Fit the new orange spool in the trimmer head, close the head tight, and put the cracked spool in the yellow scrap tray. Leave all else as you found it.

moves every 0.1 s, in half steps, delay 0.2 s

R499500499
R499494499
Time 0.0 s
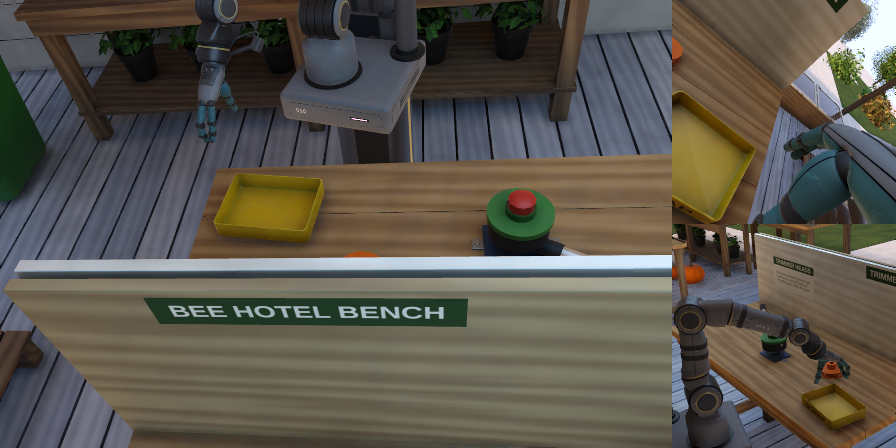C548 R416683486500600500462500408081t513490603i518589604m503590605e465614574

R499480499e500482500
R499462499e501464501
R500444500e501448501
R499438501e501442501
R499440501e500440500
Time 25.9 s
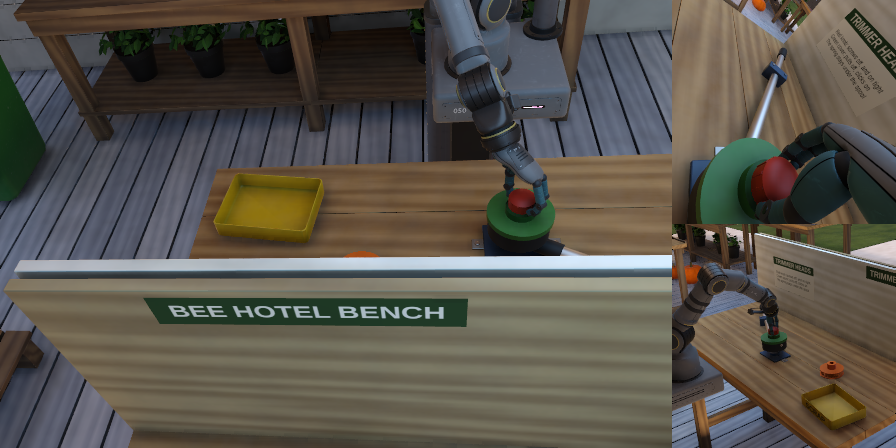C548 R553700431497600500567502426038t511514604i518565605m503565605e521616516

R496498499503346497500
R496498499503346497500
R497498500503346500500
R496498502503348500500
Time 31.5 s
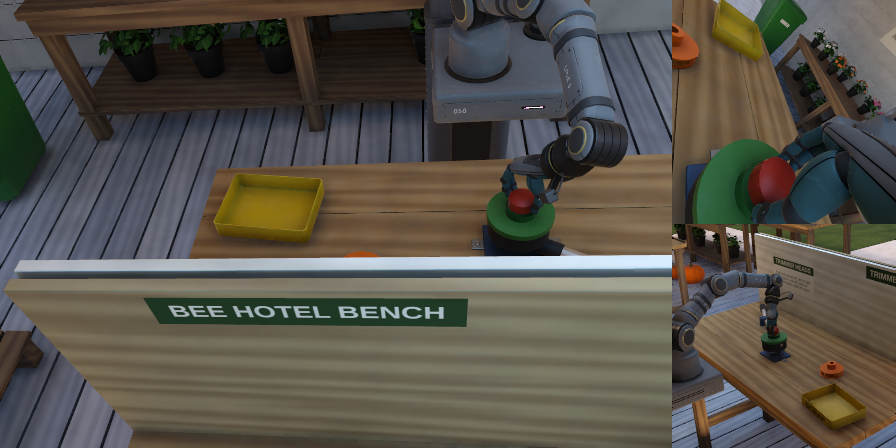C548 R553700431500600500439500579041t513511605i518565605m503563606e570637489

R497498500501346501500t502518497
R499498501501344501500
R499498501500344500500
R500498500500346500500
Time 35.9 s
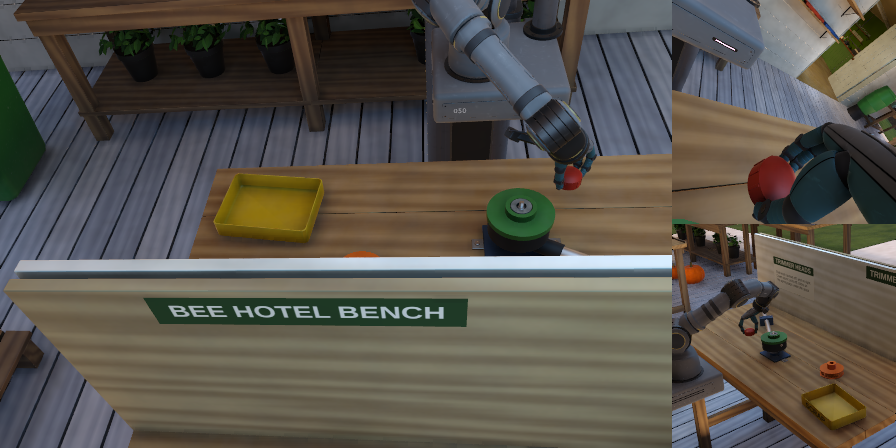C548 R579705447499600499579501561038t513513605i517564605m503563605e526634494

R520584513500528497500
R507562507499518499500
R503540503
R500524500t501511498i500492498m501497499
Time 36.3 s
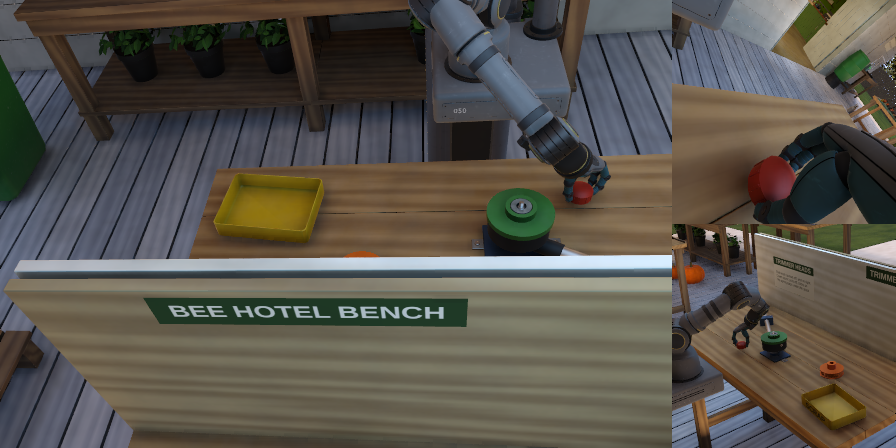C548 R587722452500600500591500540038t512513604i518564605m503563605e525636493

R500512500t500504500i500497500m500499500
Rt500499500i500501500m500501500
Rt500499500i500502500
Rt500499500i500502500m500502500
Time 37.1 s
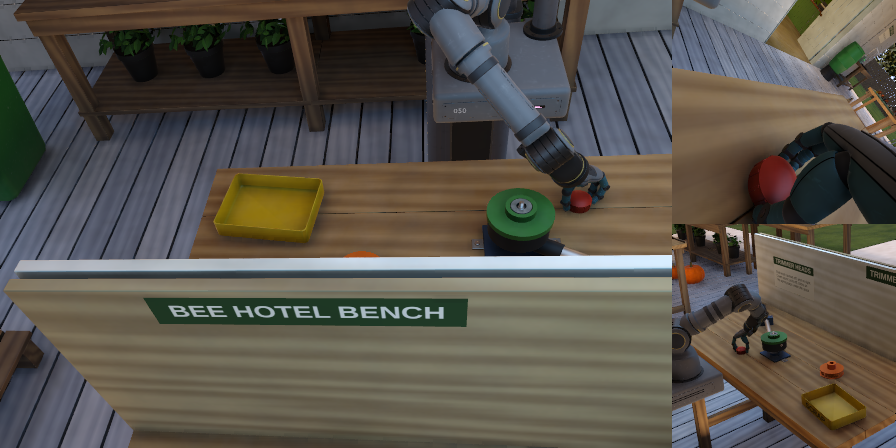C548 R588728452500600500593500537043t512510604i518567605m503565605e524639492

R500496500t501499500i499502500
R500480500t501495500i499506500m500506500
R497460500500502500500t500495500
R496436499500512500500i500504500
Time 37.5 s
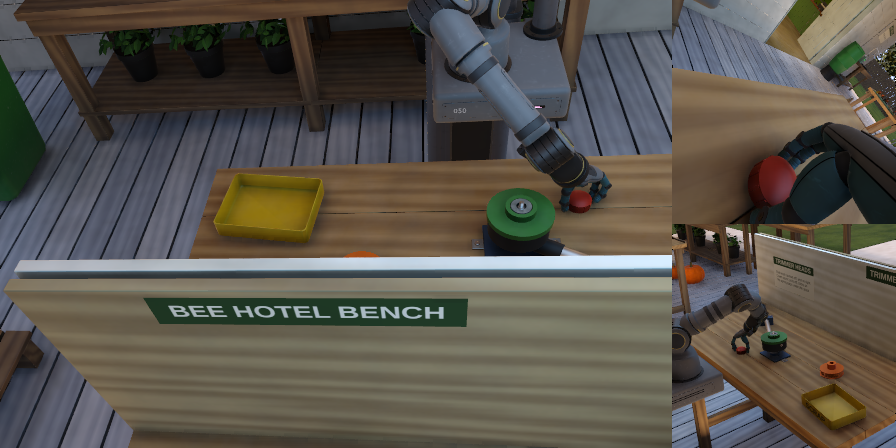C548 R588728452500600500593500537053t512506604i518572605m503572605e524638492

R488418495500528500500
R475406485501550499500
R455402475501568499500
R436406463501580499500
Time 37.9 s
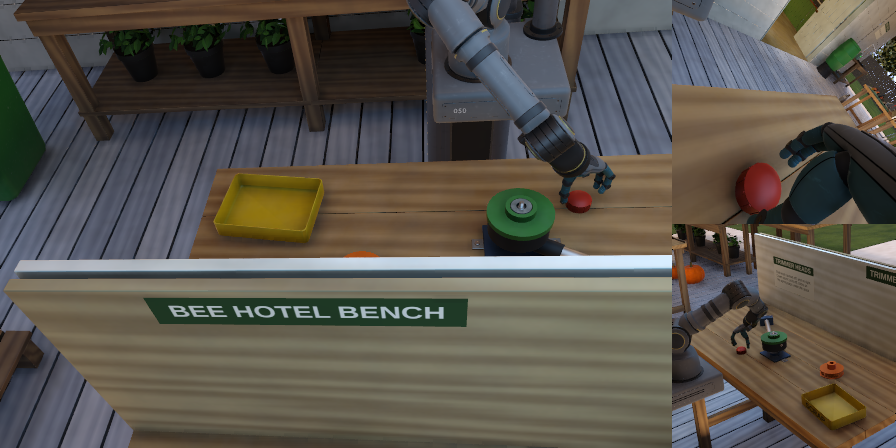C548 R587720452500600499595500532063t513502605i518577605m503577605e524633495

R423414454500586500500
R413426447500590500500
R407436444500590500500
R401446442500590500500
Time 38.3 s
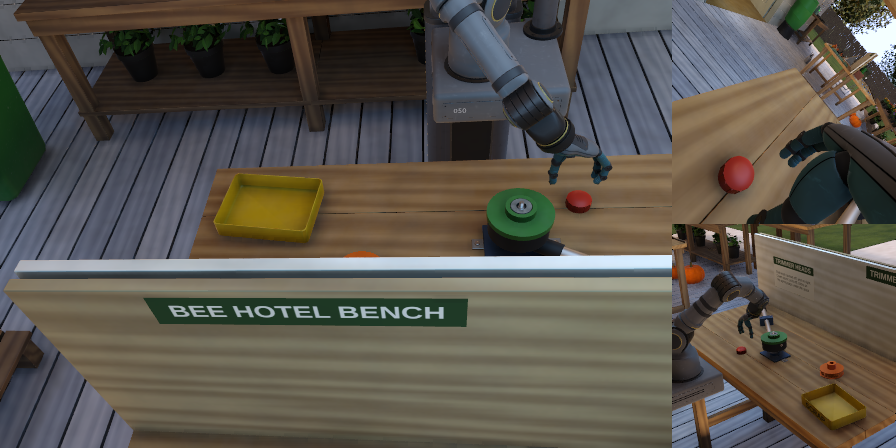C548 R579705447500600500600500494063t512502605i518577605m503577605e521622507

R398458439500588500500
R403478440500586500500
R411498446500578500500
R438524462500560500500
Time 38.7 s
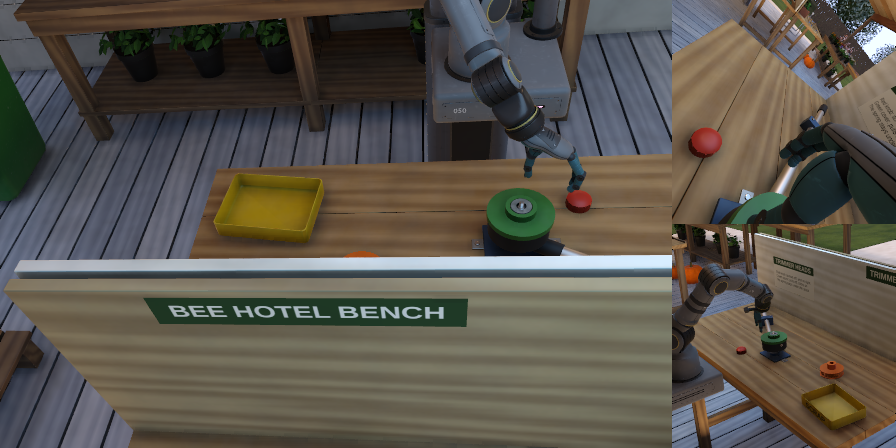C548 R565696438500600500585500448063t512502605i518577605m503577605e523614517

R462544479499538501500
R484552491499520501500
R494550497t500503500i500498500m501497500
R499534499t500505500i500495500m501495500
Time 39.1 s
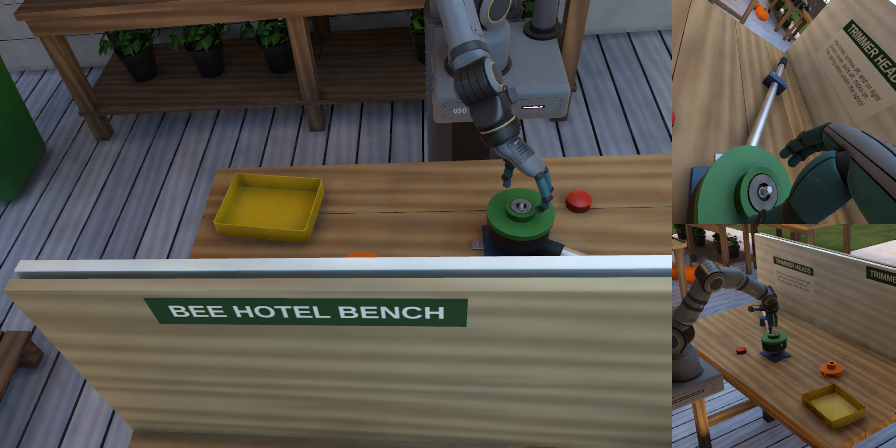C548 R553698431500600500561500421063t512502605i518577605m503577605e526612518

Rt500505500m500495500
Rt500505500i500495500m500495500
Rt500504500i500495500m500495500
Rt500504500i500495500m500495500
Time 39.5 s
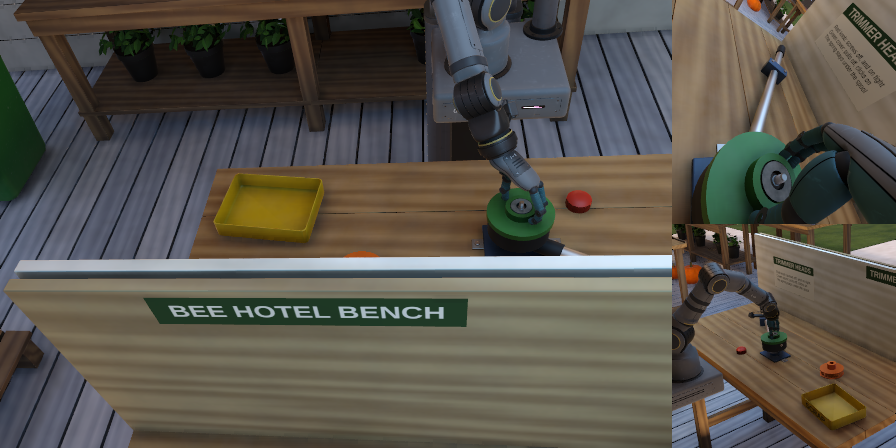C548 R553704431500600500558500419055t513506605i518573605m504573605e525614515

Rt500504500i500501500m500500499
Rt500508500i500495500m500498500
Rt502524496i500484498m500492498
Rt503538489i499473495m500485497
Rt504541486i499471493m500484496
Rt504542484i499470492m501483496
hold
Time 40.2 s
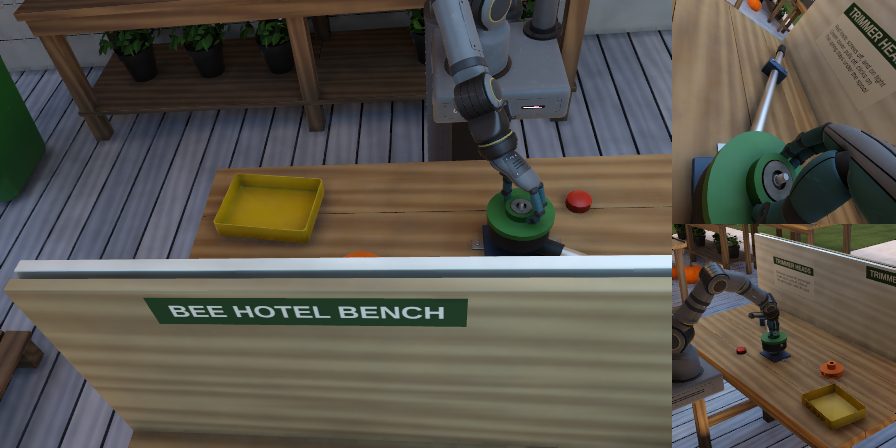C548 R553704431500600500558500419045t512511605i517569605m503568605e525614515

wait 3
R500496500
R500492500
R500486500
R500482500
R500478500
R500472500
R499476501
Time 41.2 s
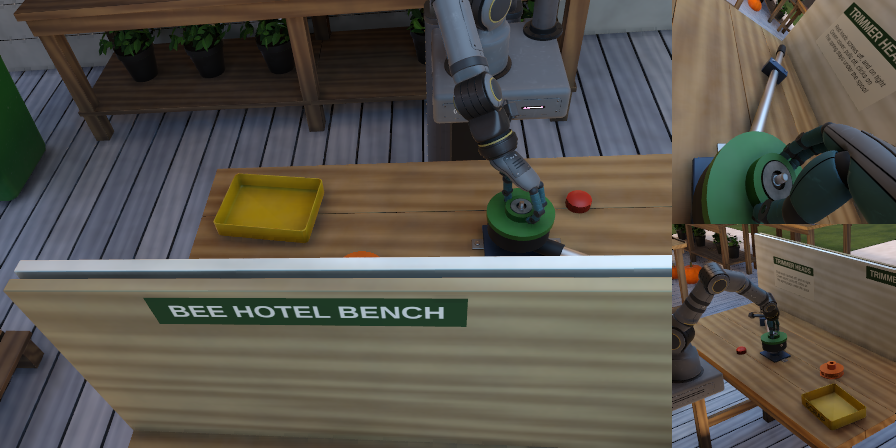C548 R553704431500600500558500419045t512512605i517569605m503569605e525614515

R499474499
R497468500
R499464501
R500464500
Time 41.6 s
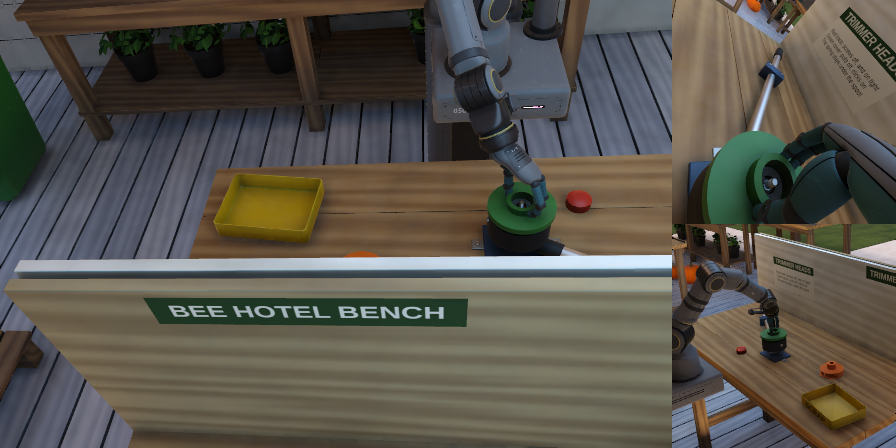C548 R553700431500600500558500419045t512512605i517569605m503568605e526612517

R500468500
hold
hold
hold
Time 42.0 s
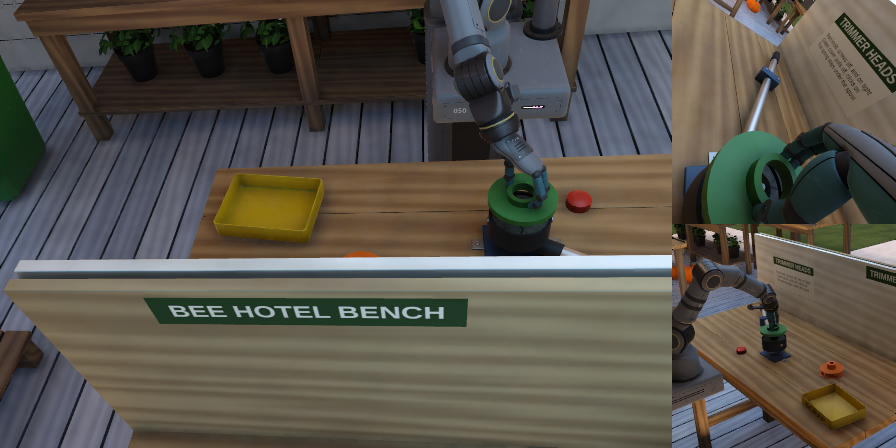C548 R553695431500600500558500419045t513512605i517569605m503568605e528611519

R499498499
hold
hold
R489486509t503536488i500474494m501486496
R474472519500498500500t503532491i500478495m501488497
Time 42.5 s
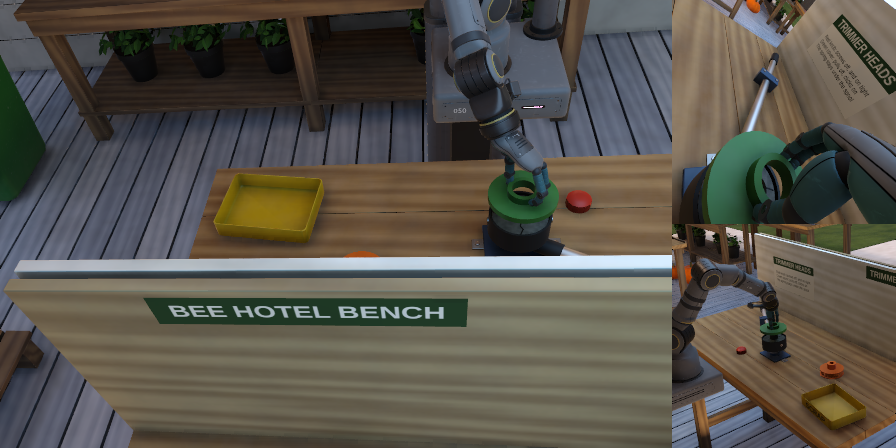C548 R553693431500600500558500419045t512512605i517569605m503568605e528610520

R447464543500496500500t502529493i499480497m500489498
R419468564501494499500t502526494i498482497m500490498
R396492584501492499500t502525494i499483497
R386522591501492499500t502524495m501491498e464498565
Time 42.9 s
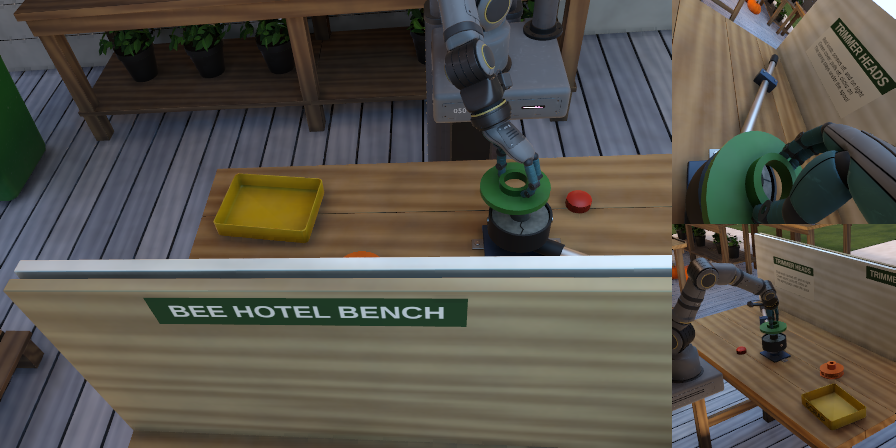C548 R548689435499600500559500419045t512511605i518569605m503568605e529609523

R392562588500490500500t502523496i499484498
R407596577500490500500t502522496i499485498m500492499
R429624560500492500500
R451636542500492500500t502522496i499486498
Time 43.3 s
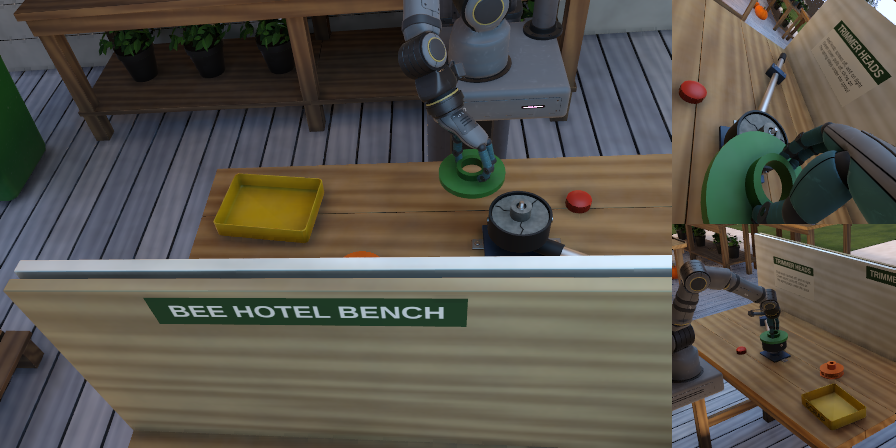C548 R531693448500600500563500422046t512510605i518569605m504568605e524608533

R471630525
R484614515501494501500
R492588506
R496566502t501521496
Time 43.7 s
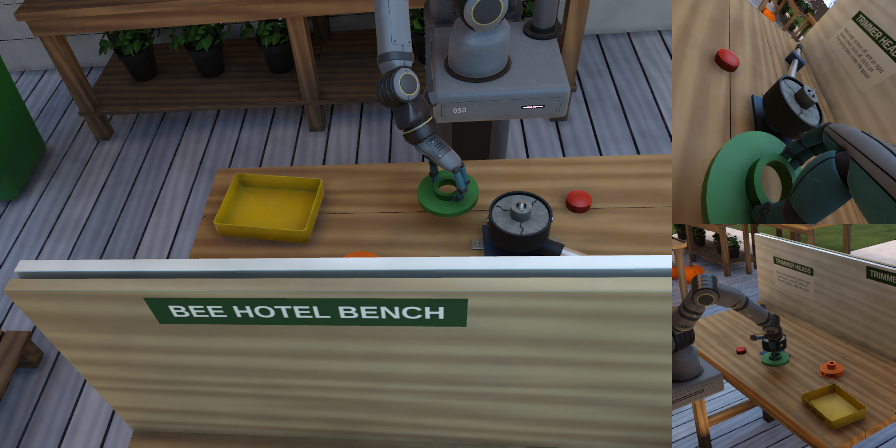C548 R523714455500600499566499425046t513510604i517569605m503568606e511616534

R500542500
R500526500t501516498i500490499m501495499
R500512500500498500500t500506500i500497500m500498500
Rt500499500i500501500m500501500
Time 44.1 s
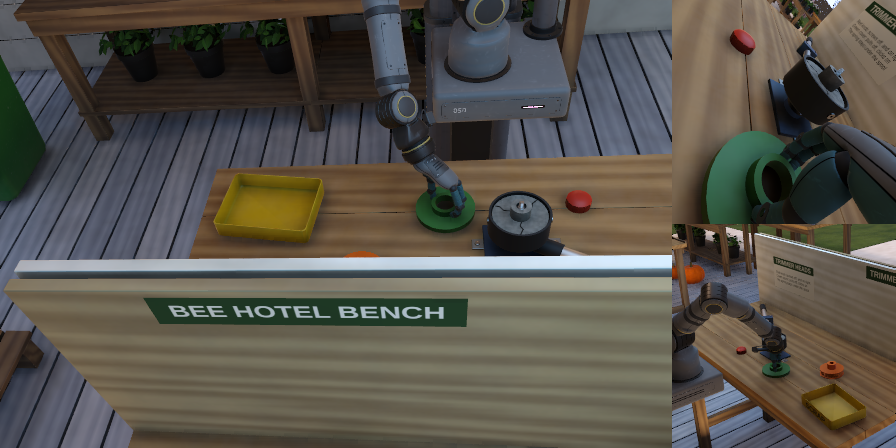C548 R523724455500600500567500426046t513510604i517569605m503568606e504623530

Rt500499500i500501500m500501500
Rt500499500i500502500m500502500
Rt500498500i500502500m500503500
Rt500494500i500506500m500506500
Rt500493500i500507500m500507500
Rt500495500i500504500
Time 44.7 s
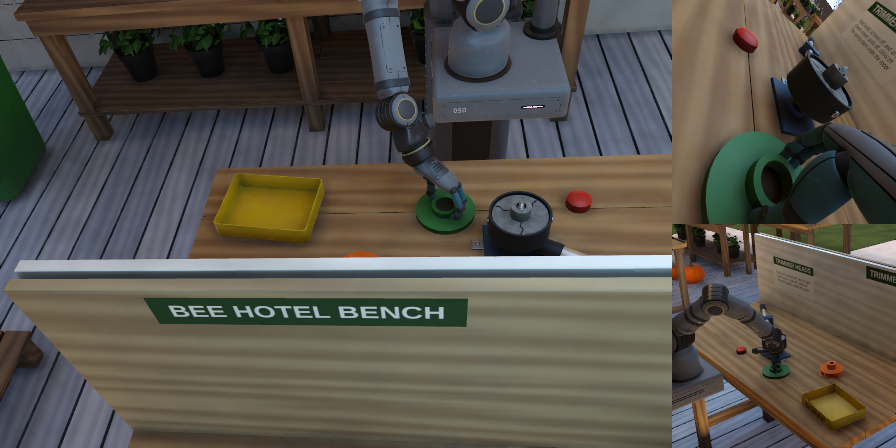C548 R523725455500600500568500426051t513507605i518571605m503571606e504624529

Rt500498500
hold
R501500499
hold
Rt500501500
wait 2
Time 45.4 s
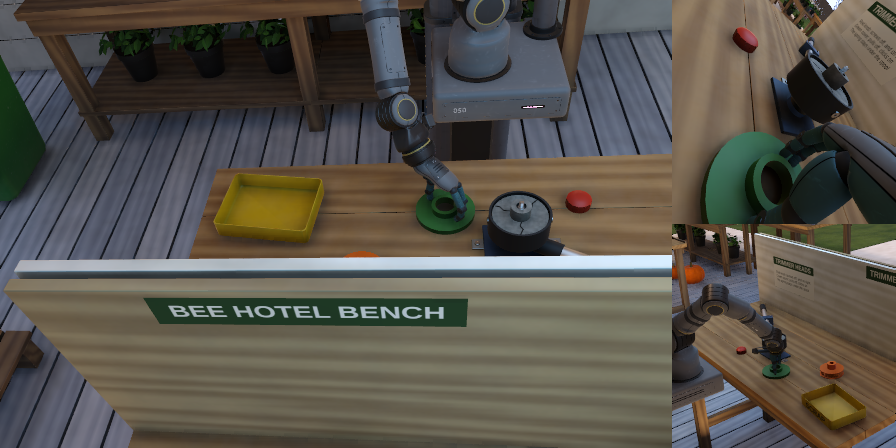C548 R523725455500600500568500426064t512501605i518577605m503577606e504624529

R500480500
R501458499
R504424496500502500500
R512398490500506500500t500502500i500498500m501498500
R530380476500508500500t500505500i500496500m501495500
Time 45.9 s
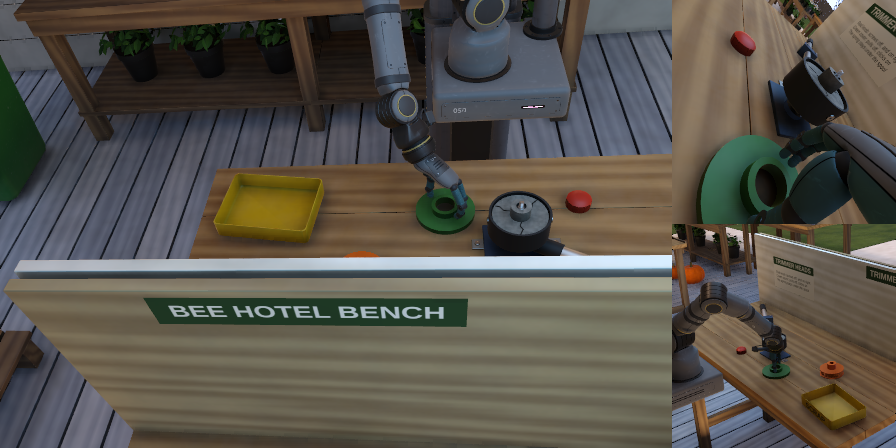C548 R523722455500600500568500426063t512501605i518577605m503577606e505623530

R551374460500510500500i500495500
R577388437500510500500t500505500i500496500m500495500
R597410421501510499500t500501500i500499500m500499500
R611440409501508499500t500507500i500496500m500498499
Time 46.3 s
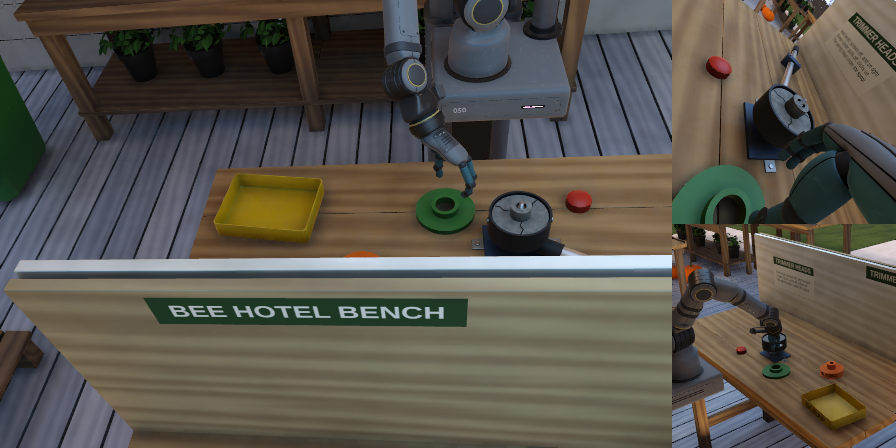C548 R527704451499600500564500423055t513505605i518573605m504573606e514613533

R615468408499508499500t500501500i500499500
R601496417499508499500t500506500i500496500m500497500
R584518433t500499500i500499500m500499500
R553538457499506499500
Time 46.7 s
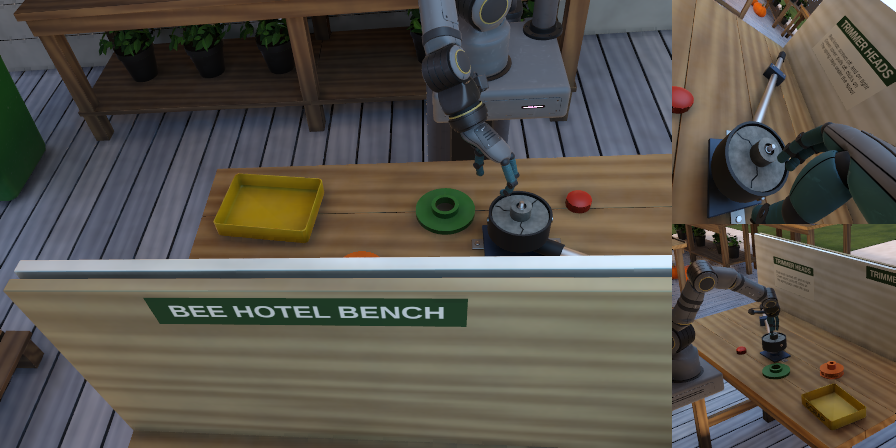C548 R544694438500600500561500420048t513509605i518570605m504570605e524609526

R529552478i500501500
R511556491
R503552497t500502500i500497500m500497500
R500536500t500505500i500495500m500495500
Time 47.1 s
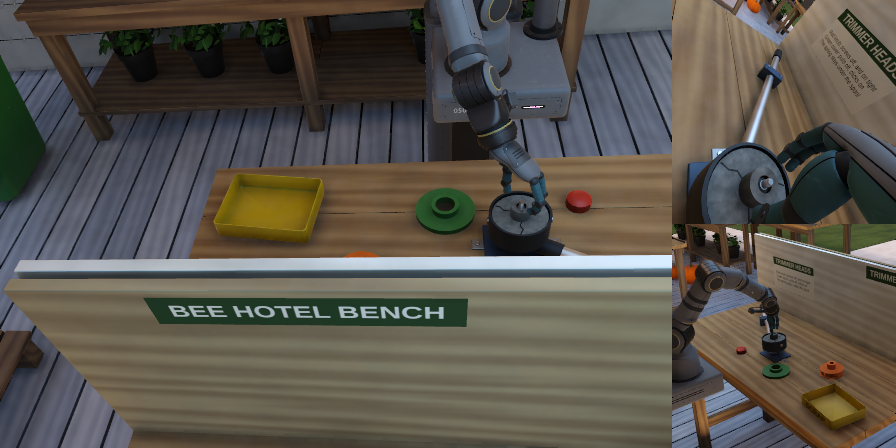C548 R553700431500600500558500419048t513509605i518569605m504569605e526612518

Ri500495500
Rt500505500i500495500m500495500
Rt500504500i500495500m500495500
Rt500504500i500494500m500495500
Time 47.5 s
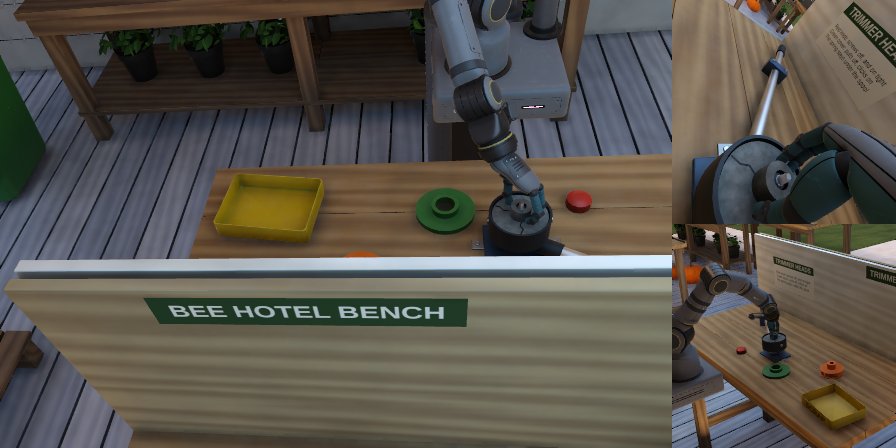C548 R553706431500600500558500419039t513513605i518565605m504565605e524615514

Rt500504500i500494500m500495500
Rt500500499i500499500m500496500
Rt500501499i500498499m499500500
Rt501508499i500494499m500499500
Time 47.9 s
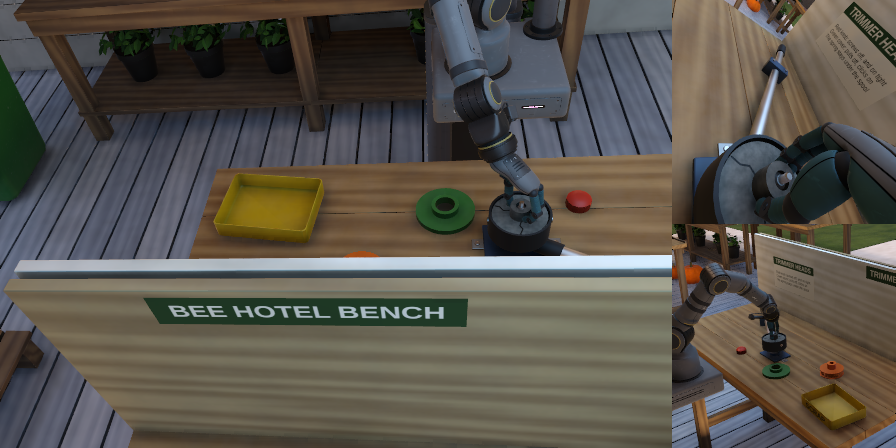C548 R553706431500600500558500419031t513516605i518560606m504559605e524615514

Rt501514498i500490498m500497499
Rt501515497i500489497m500496498
Rt501515497i499488497m500495498
hold
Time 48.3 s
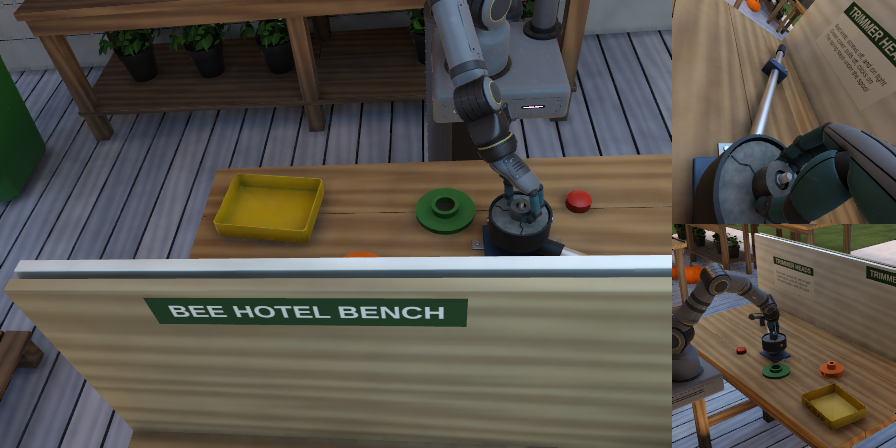C548 R553706431500600500558500419029t513517604i518560606m503559605e524615514

Rt501516497
hold
Ri500488497
Rt502516496
hold
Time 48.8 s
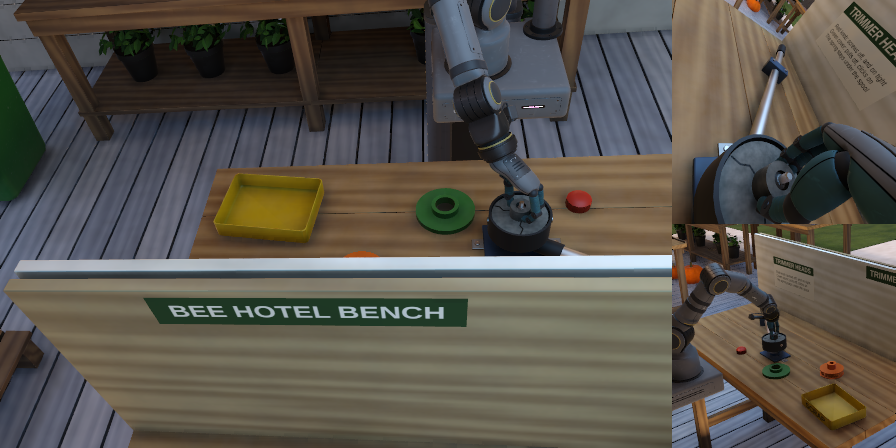C548 R553706431500600500558500419029t512518605i518559605m503558605e524615514

R499496499
R499480499
R499460499
R500438500
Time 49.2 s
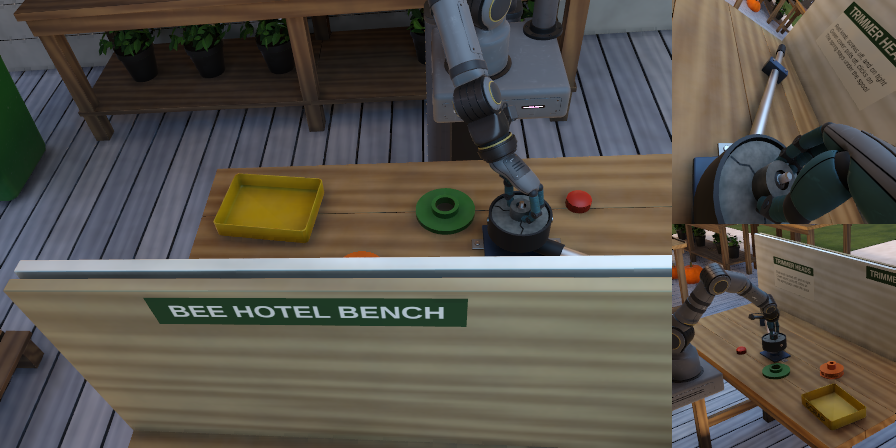C548 R553706431500600500558500419029t512518604i518559605m503558605e524615514

R500422500
R496416502
R486420503500502500500
R458436513500508500500
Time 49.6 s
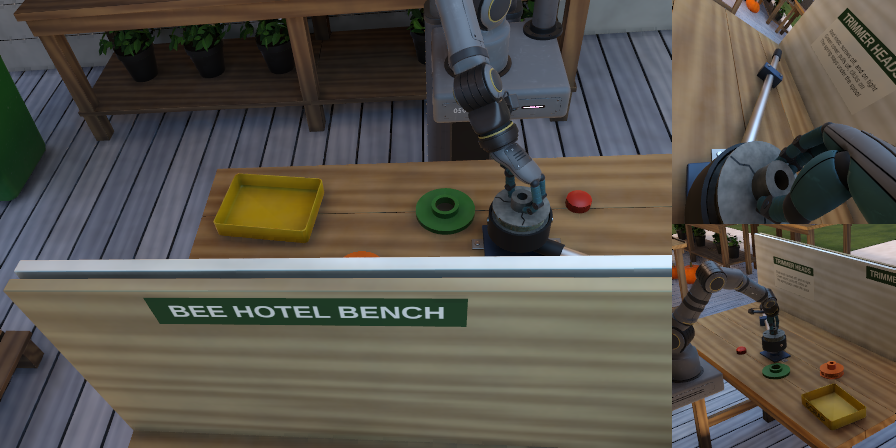C548 R553698431500600500558500419029t513518604i519559605m503558605e527612518

R423456522500512500500
R388478533501518501500
R363494540500520500500
R350504544500522500500
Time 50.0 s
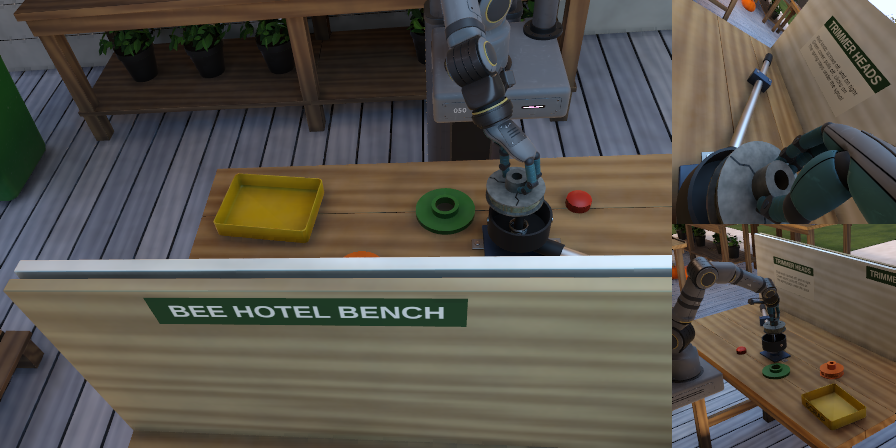C548 R548687432500600499556499417029t513518604i519559605m503558605e530608524

R345510545500522500500
R343516546500524500500t502517496i499487497m501495499
R343518546501524501500
R345522547501524501500
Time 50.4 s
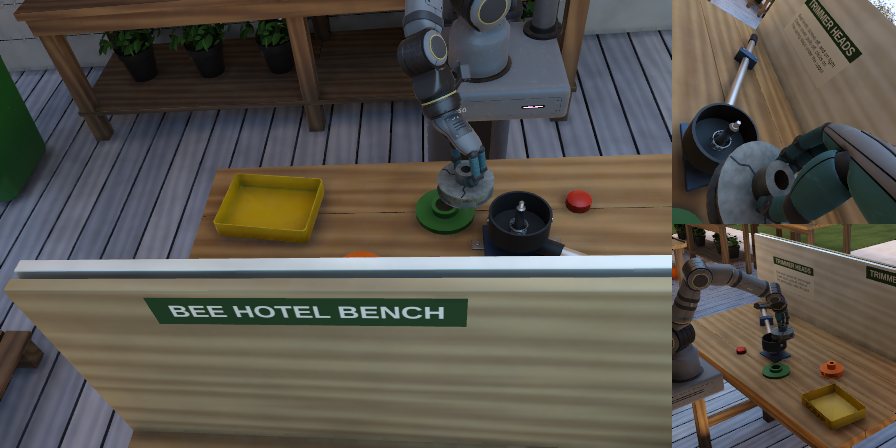C548 R526687438500600499546499411029t513518604i519559605m503558605e526607530

R345524547501524501500
R346526546500524500500
R346526546500524500500
R345528545500524500500
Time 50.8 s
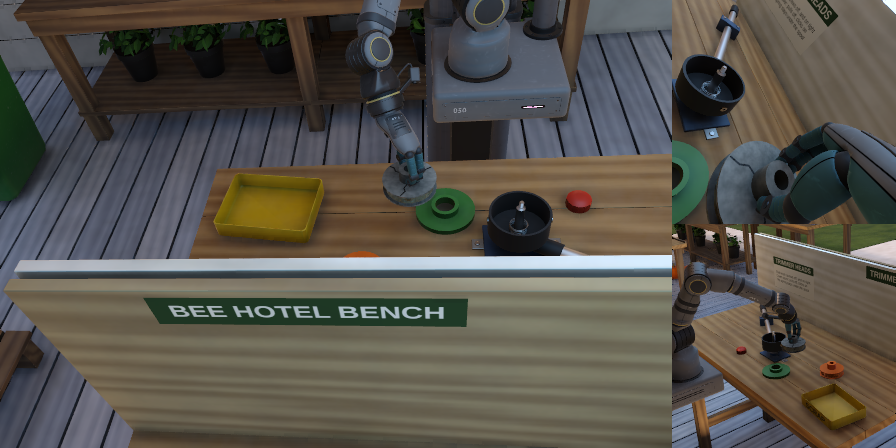C548 R502690446500600500534500406028t513518604i519559606m504558605e520610533

R345530545500524500500
R346532546501524501500
R348534544501524501500
R349536546501522501500
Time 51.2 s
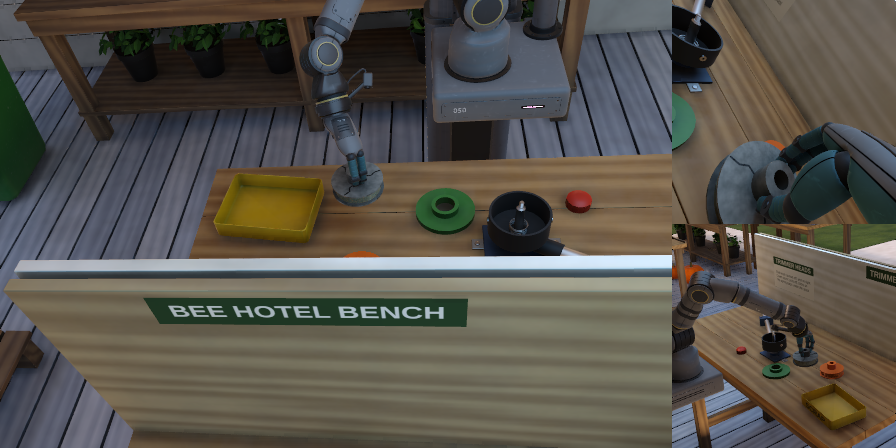C548 R478694453500600499522499402028t513518604i519559606m504558605e511615535

R352538543500522500500
R364538541500522500500
R380536536500520503500
R406534528500516503500
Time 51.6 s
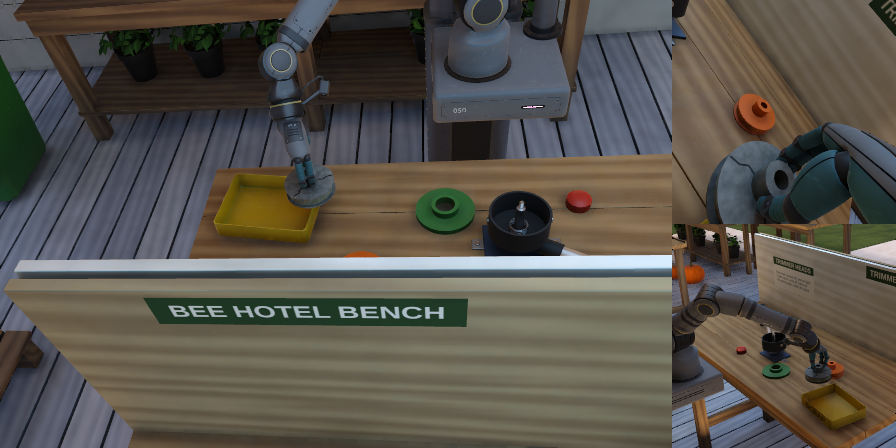C548 R454700460500600500510500400028t513518604i518559606m504558605e502625535

R432530521500512503500
R459522512
hold
R494504500500502500500
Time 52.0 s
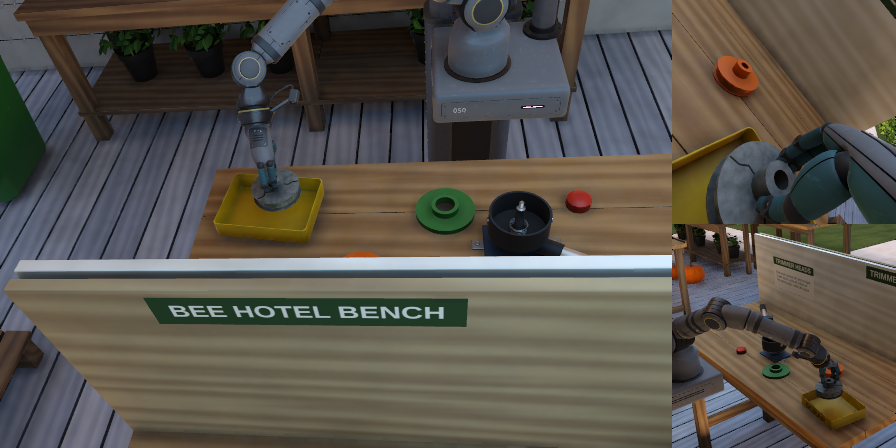C548 R438706465500600500501500400028t513518604i518559606m504558605e495635533

hold
hold
R500498500
R500500500
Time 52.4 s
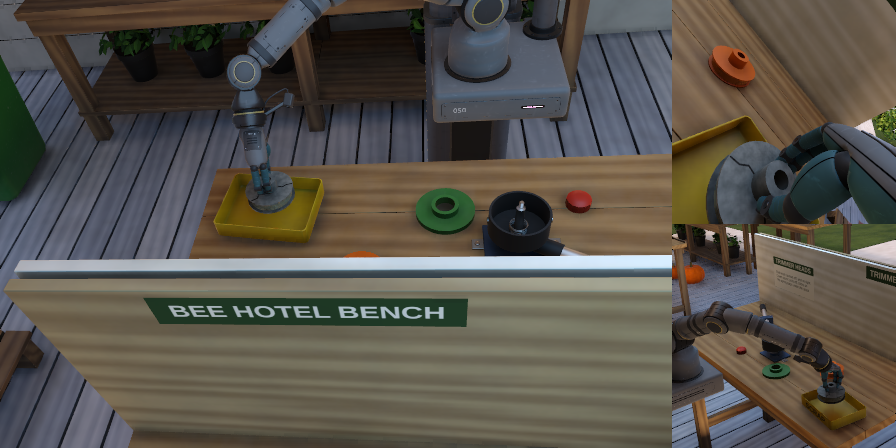C548 R435707465500600500499500400028t513518604i519559606m504558605e494637533

R500512500
R501530499
R501546499
R500556497
R501554499
